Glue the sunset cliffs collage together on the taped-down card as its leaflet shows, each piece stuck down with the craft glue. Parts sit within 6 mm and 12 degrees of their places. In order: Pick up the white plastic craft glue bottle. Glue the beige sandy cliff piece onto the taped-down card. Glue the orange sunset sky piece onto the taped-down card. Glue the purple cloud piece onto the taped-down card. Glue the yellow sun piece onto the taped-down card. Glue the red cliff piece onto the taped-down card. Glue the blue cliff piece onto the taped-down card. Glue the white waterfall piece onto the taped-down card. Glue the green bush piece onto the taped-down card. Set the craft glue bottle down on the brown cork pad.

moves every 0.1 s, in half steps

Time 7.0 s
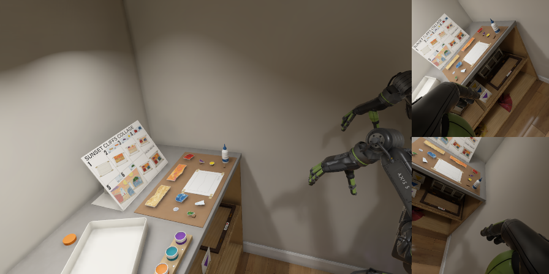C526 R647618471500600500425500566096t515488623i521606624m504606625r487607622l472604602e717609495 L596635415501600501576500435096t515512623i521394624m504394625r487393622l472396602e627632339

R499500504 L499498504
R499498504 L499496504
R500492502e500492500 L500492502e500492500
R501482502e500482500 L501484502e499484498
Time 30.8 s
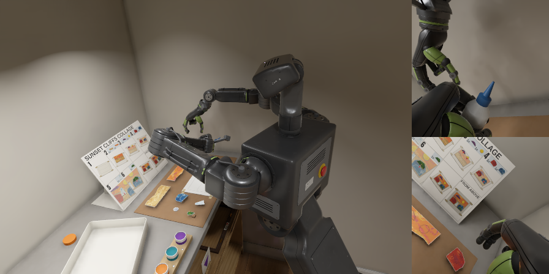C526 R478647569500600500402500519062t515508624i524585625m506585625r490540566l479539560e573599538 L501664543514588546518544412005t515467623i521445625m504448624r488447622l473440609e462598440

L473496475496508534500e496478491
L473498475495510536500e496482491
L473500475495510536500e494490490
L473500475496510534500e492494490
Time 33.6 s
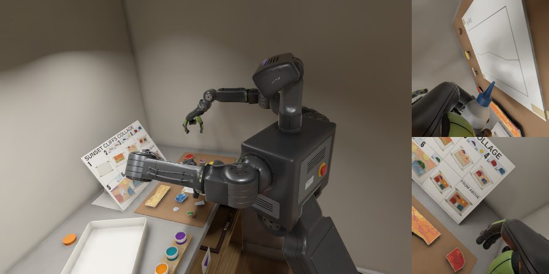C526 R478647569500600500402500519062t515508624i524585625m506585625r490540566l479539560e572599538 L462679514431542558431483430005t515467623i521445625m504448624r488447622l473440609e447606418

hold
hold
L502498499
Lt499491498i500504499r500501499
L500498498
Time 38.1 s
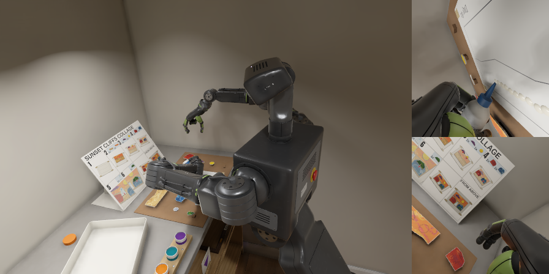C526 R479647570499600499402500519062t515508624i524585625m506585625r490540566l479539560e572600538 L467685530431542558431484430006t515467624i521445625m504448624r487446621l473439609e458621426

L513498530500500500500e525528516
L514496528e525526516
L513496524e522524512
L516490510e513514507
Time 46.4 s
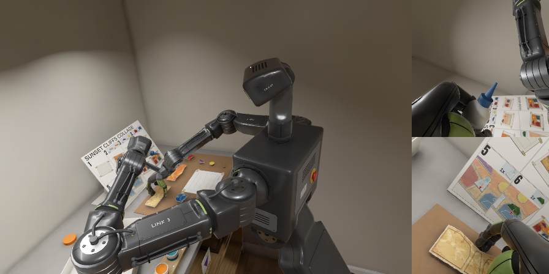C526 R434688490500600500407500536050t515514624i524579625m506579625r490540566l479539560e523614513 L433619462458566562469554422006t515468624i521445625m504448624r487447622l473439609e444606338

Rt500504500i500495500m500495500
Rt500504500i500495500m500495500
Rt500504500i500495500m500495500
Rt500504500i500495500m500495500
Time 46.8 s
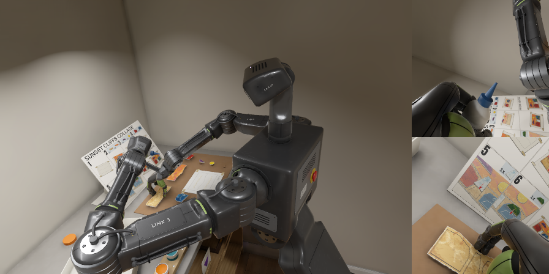C526 R434688490500600500407500536040t515518625i524573625m506573626r490540566l479539560e523614513 L434619462458566562469554422006t515468624i521445625m504448624r487447622l473439609e444606338

Rt500505500i500495500m501500500
Rt500505500i500495500
Rt500505500i500495500m500502500
Rt500505500i500499500
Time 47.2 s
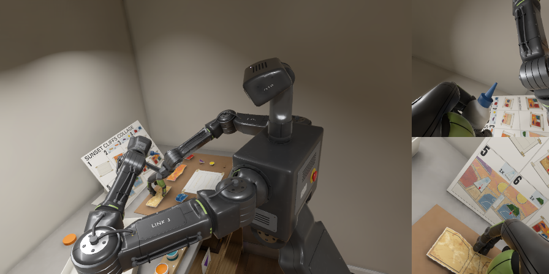C526 R434688490500600500407500537034t515522625i524569626m506573626r490540566l479539560e523614513 L434619462458566562469554422006t515468624i521445625m504448624r487447622l473439609e444606338

Rt500504499i500497499m500497499
Rt500508498i499495499m500495499r500500497l500500498
Rt501509498i499494499m500495499l501500497
Rr500500497
Rr500500497l501501497
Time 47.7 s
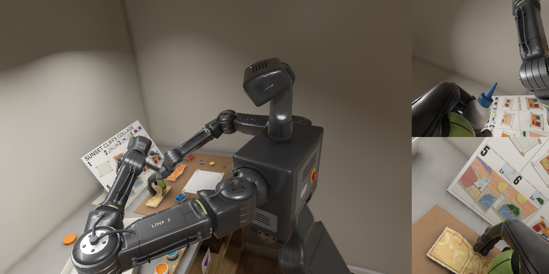C526 R434688490500600500407500537033t515522625i524569626m506571625r490540563l479539557e523614513 L434619462458566562469554422006t515468624i521445625m504448624r487447622l473439609e444606338

Rr500500497
Rr500500497l500500498
Rr500500497l500500498
hold
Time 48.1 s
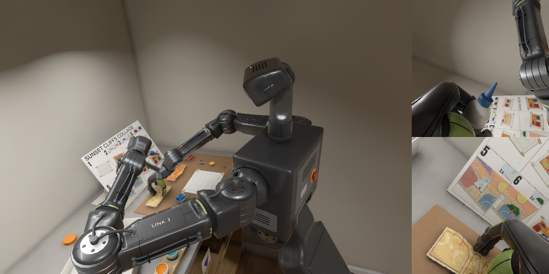C526 R434688490500600500407500537033t515522625i524569626m506571625r490540559l479540554e523614513 L434619462458566562469554422006t515468624i521445625m504448624r487447622l473439609e444606338

R504498501r500501497l500501498
R504492501
R508486502
R516476504r499501499l500501498
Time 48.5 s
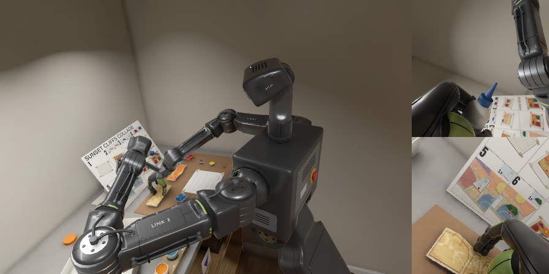C526 R435686491500600500407500537033t515522625i524569626m507571625r491541557l479541552e523613513 L433619462458566562469554422006t515468624i521445625m504448624r487447622l473439609e444606338

R529468509e519472521
R548470516
R568482523r500502499
R585494530 Li500504498r500502499l499501500
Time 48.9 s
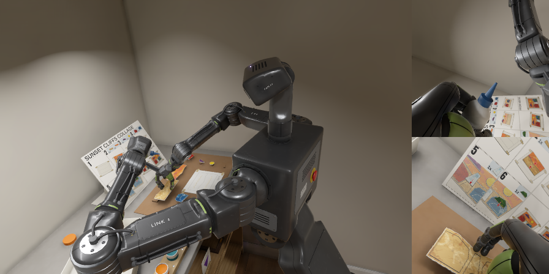C526 R446681494500600500407500537033t515522625i524569626m507571625r490543556l478542551e531608521 L434619462458566562469554422006t515468624i521445625m504448624r487447622l473439609e444606338

R595498532e569490552
R599498533e577488548
R599498533e583490546 Lt501492498i499503499l500502500
R601498533e587492540
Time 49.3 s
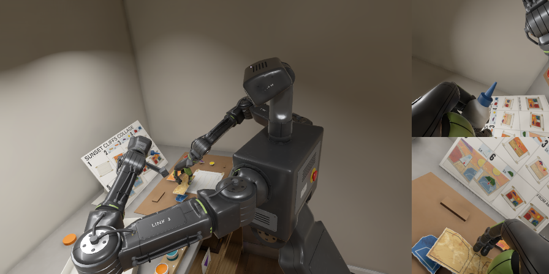C526 R465681501499600500407499537033t515522625i524569626m507571625r490543556l478542550e548606532 L434619462458566562469554422005t515467624i521445625m504448624r487447621l472439609e444606338

R600498535e592492535
R597502534 Ll501503499
R587508530
R571512522
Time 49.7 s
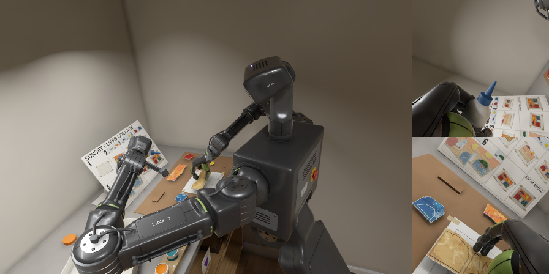C526 R487683508499600500407499537033t515522625i523569626m507571625r490543556l478542550e568606538 L434619462458566562469554422005t516467624i520445625m504448624r487448621l473441609e444605337

R549512516
R531510510
Lt498493498l501501500
hold
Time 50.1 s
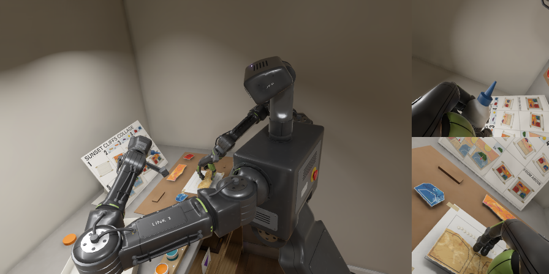C526 R492685510500600500407500537033t515522625i523569626m507571625r490543556l478542550e576608539 L434619462458566562469554422005t516467624i520445625m504448624r487448621l473440609e444606338

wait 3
R502498500
hold
hold
R502498500
hold
R502500499
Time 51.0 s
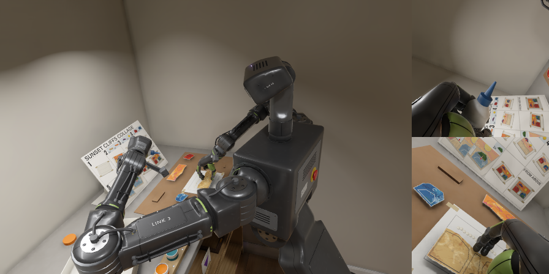C526 R492685510500600500407500537033t515522625i523569626m507571625r490543556l478542550e576608539 L434619462458566562469554422005t515467624i520445625m504448624r487448621l473440609e444605338

R502510499500502500500
R504520501
R502520500
R502516500
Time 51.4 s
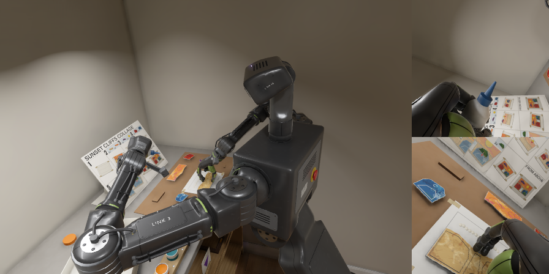C526 R492688510500600500407500537033t515522625i523569626m507571625r490543556l478542550e575610539 L434619462458566562469554422005t515467624i520445625m504448624r487448621l473440609e444606338

Re496498501
Rt501509498
Rt501506499i500498499m500499499r500499502l500499501
R502498499t500499499i500504499m500503499r500499504l501499503
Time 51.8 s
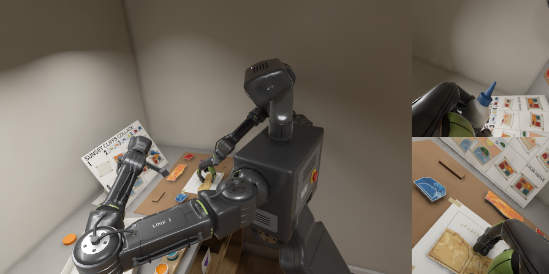C526 R492689510500600500407500537033t515522625i523569626m507571625r490543556l478542550e575610539 L434619462458566562469554422005t515467624i520445625m504448624r487448621l473440609e444606338

Rt500494500i500508500m500506500r500498508l501498507
Rt500493500i500508500r500499505l500498505
hold
Rt500498500i500501500r500500502l500500502
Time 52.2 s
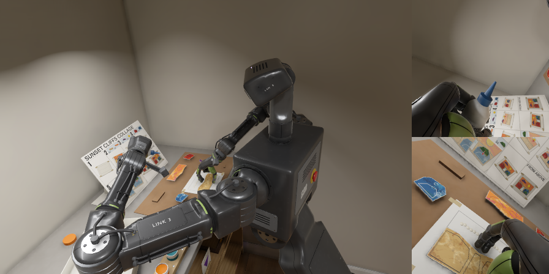C526 R492689510500600500407500537046t515516624i524577625m507577625r490541563l478539557e574610539 L434619462458566562469554422005t515467624i520445625m504448624r487448621l473440609e444606338

R502494500
R499478504r500500502
R489464510t500495500i500505500m500506500l500500502
R465464526t500489500i500511500m500511500r500499501
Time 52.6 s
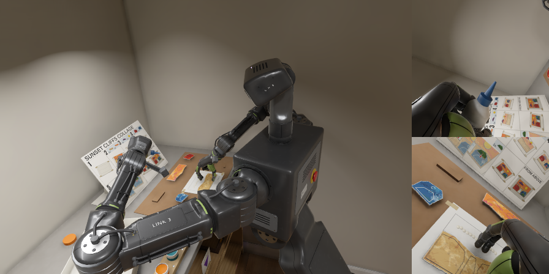C526 R491685511500600500407500537048t515515624i524578626m507578625r490541565l478539559e575607539 L434619462458566562469554422005t515467624i520445625m504448624r487448621l473440609e444606338

R441472547r500499501
R425480560l501500500e452478492
R420484563e445482490
R419486562e442488485
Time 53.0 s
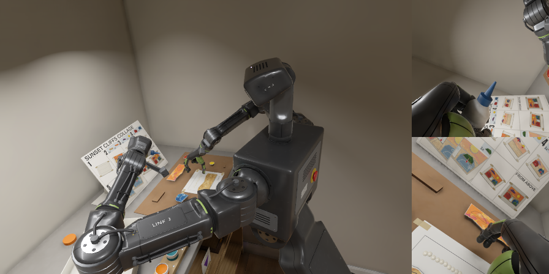C526 R476681523501600499407501537068t515505624i524588626m507588625r490540566l479539560e566603537 L434619462458566562469554422005t515467624i520445625m504448624r487448621l473440609e444606338

R420488565e440492483
R425490562
R428482556
R446494544
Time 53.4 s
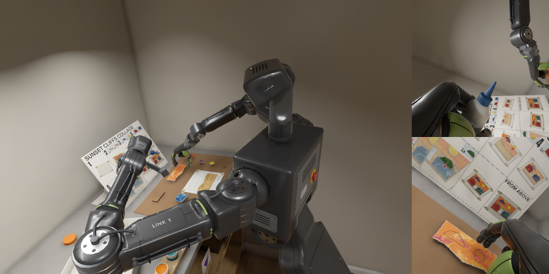C526 R459678537501600499407501537068t515505624i524588626m507588625r490540566l479539560e552603533 L434619462458566562469554422005t515467624i520445625m504448624r487448621l473440609e444606338

R466496531
R484496515
hold
hold
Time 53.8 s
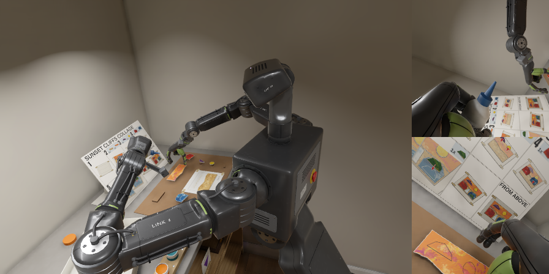C526 R453678541500600499407501537068t515505624i524588626m507588625r490540566l479539560e548605532 L434619462458566562469554422005t515467624i520445625m504448624r487448621l473440609e444606337

hold
hold
hold
R504500501 Lt498493498l502502499
hold
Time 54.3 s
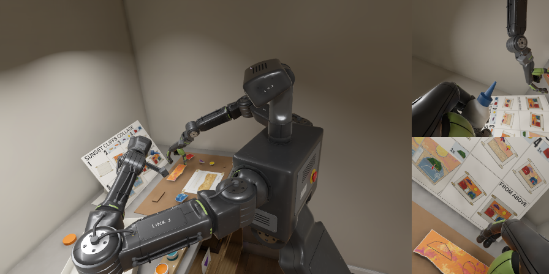C526 R454678541500600499407500537068t515505624i524588626m507588625r490540566l479539560e548605532 L434619462458566562469554422005t515467624i520445625m504448624r487448621l473440609e444606338

hold
Ll501501500
hold
hold
R499510489
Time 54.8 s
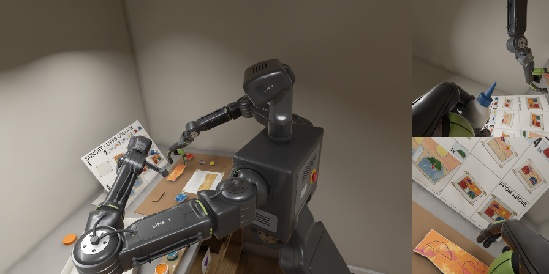C526 R454678541500600499407500537068t515505624i524588626m507588625r490540566l479539560e549605532 L434619462458566562469554422005t514466624i520445625m504448624r487448621l473439609e444606338

R497522481
R496532476500498500500e482510491
R496536476
R498532485
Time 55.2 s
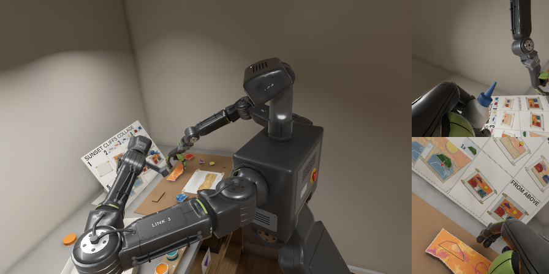C526 R452683537500600499407501536068t515505624i524588626m507588625r490540566l479539560e545607530 L434619462458566562469554422005t514466624i520445625m504448624r487448621l473439609e444606338

R501526494
hold
hold
R502498499
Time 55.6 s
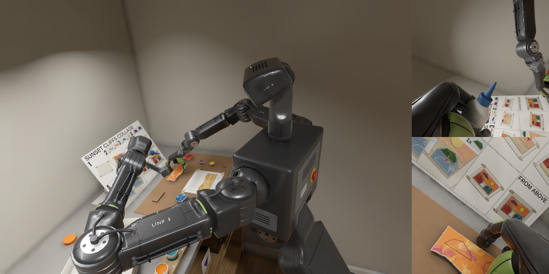C526 R452688536500600500407500536068t515505624i524588626m507588625r490540566l479539560e545609530 L434619462458566562469554422005t514466624i520445625m504448624r487448621l473439609e444606337

R502498499502500500500t500506500i500496500m500495500
hold
Rt500506500i500496500m500495500
R504498501t500505500i500496500m500495500 Lt500493498
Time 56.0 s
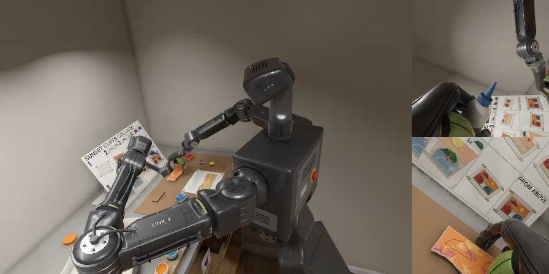C526 R452688536500600500407500536058t515511624i524584626m507583625r490540566l479539560e544609530 L434619462458566562469554422005t514466624i520445625m504448624r487448621l473439609e444606337

Ri500496500m500495500
Rt500504500i500495500m500495500
Rt500504500i500495500m500495500
R502498499t500504500i500495500m500495500
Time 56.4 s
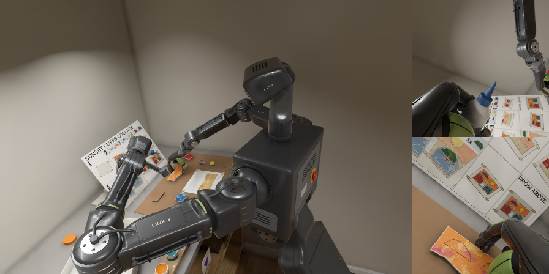C526 R452688536500600500407500536048t515515624i524579626m507578625r490540566l479539560e545609530 L434619462458566562469554422004t514466623i520445625m504448624r487448621l473439609e444606337

Rt500499500i500495500m499500500
Rt500501500i500499500m500499500
Rt501507499i500497499m500496499r500500499l500500499
Rt501508499i500497499m500495499r500500497l500500497
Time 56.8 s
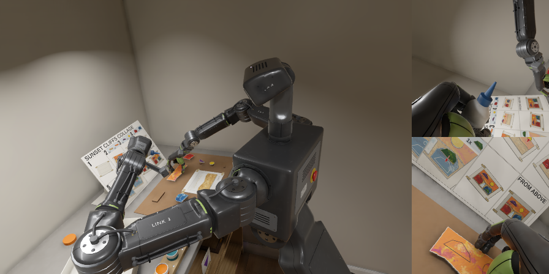C526 R452688536500600500407500536042t515518624i524575625m506575625r490540565l479539559e545609530 L434619462458566562469554422004t514466623i520445625m504448624r487448621l473439609e444606337

Rt501508499i500496499m500495499
Rt500506499i500497500m500495499r500500497l501500497
Rr500500497l501501498
Rl501501498
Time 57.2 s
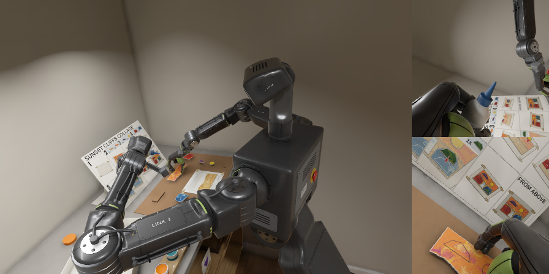C526 R452688536500600500407500536039t515520624i524573625m506575625r490540562l479540556e545609530 L434619462458566562469554422004t514466623i520445625m504448624r487448621l473439609e444606337

Rr500500497l500500498
Rl500500498
R504496499r500501497l500500498
R504492499
R504488499l500501498
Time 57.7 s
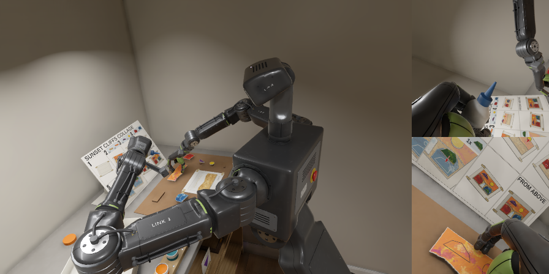C526 R452688536500600500407500536039t515520624i524573625m506575625r491540558l479540553e545609530 L434619462458566562469554422004t514466623i520445625m504448624r487448621l473439609e444606338

R510478494 Lt501493499l500501499
R520468486r499501499
R533468475
R550482463e537480515
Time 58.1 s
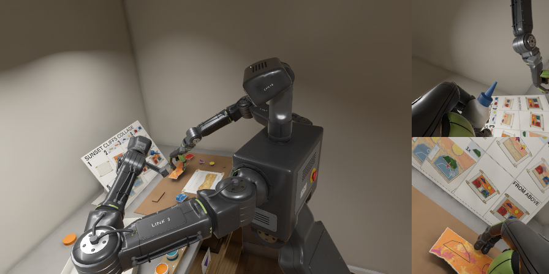C526 R456682533500600501407500536039t515520624i524573625m506575625r490542557l478541551e549605532 L434619462458566562469554422005t515467624i520445625m504448624r487448621l472439608e444606337

R565492452r500501499l500501499e545484517
R576498445e553494519
R576502445498500500500e551502517
R568508449e542504513
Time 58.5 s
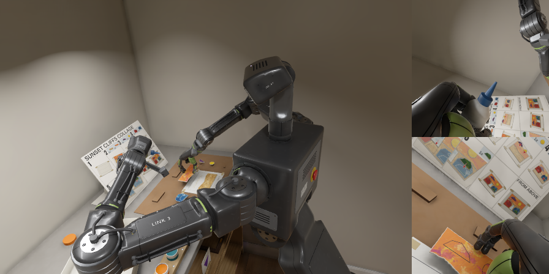C526 R470682522499600501407499537039t515520624i524572625m506575625r490542556l478542551e560603536 L434619462458566562469554422005t515467624i520445625m504448624r487448621l472439608e444605337

R555514460e527506507
R540514471
R525512482
hold
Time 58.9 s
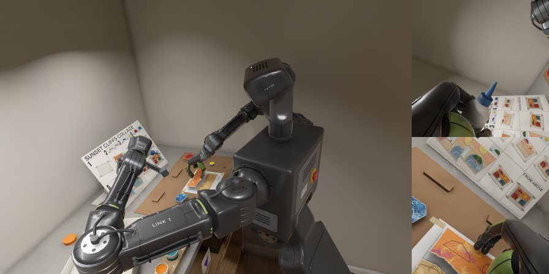C526 R480685515500600500407500537039t515520624i524572625m506575625r490542556l478542550e565605537 L434619462458566562469554422005t515467624i520445625m504448624r487448621l472439608e444606338

R502498499
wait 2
R502498499
R502500499
R502508499 Lt499493498r500501500l501501500
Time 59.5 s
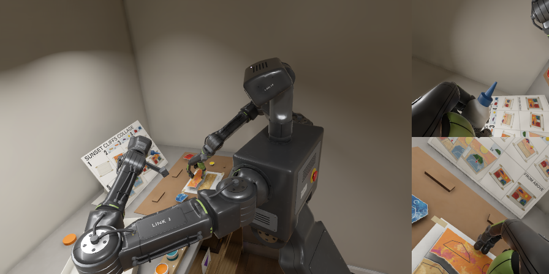C526 R480685515500600500407500537039t515520624i524572625m506575625r490542556l478542550e565605537 L434619462458566562469554422005t515467624i520445625m504448624r487448621l472439608e444606338

R503514497500498500500
R503516497
R502512499
R502504500
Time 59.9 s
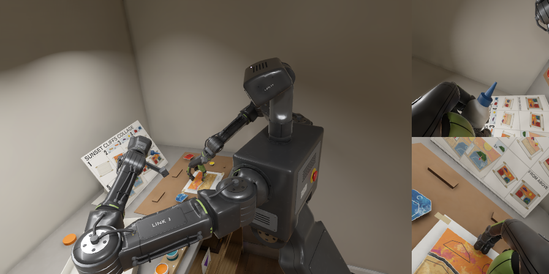C526 R480688515500600500407500536039t515520624i524572625m507575625r490542556l478542550e565607537 L434619462458566562469554422005t515466624i520445625m504448624r487447622l473439609e444606338

Rr500501500
Rt500502500i500501500m500498499r500500502l500499501
Rt500496500i500506500m500504500r500498506l501498505
R502496499t500492500i500509500m500507500l501498508
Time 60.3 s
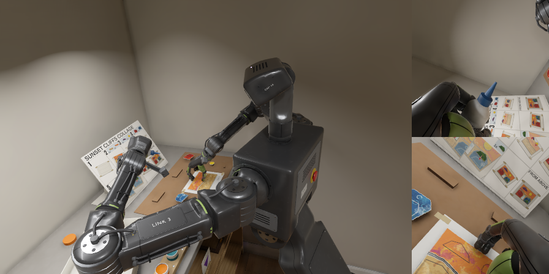C526 R480689515500600500407500536043t515519624i524576625m507576625r490541560l478540554e565607537 L434619462458566562469554422005t515466624i520445625m504448624r487447622l473439609e444606338

Rt500492500i500508500m500508500r500498507l501498506
Rl500499504
Rr500500502l500500502
R502494500r500500502l500500501 L504500501500502502500
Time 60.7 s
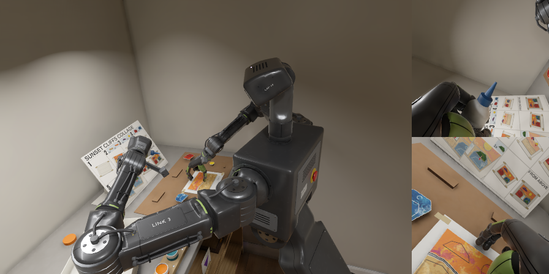C526 R480688515500600500407500536055t515512624i524582625m507583625r490540565l479539559e565607537 L434619462458566562469554422005t515466624i520445625m504448624r487447622l473439609e444606338

R502478500500498500500 L509510513497502505500
R499454504500496500500r500500501 L518522527495504511500
R490430514500488500500 L526540544491506520500
R481414526500478500500e511440497 L532552555487508526500
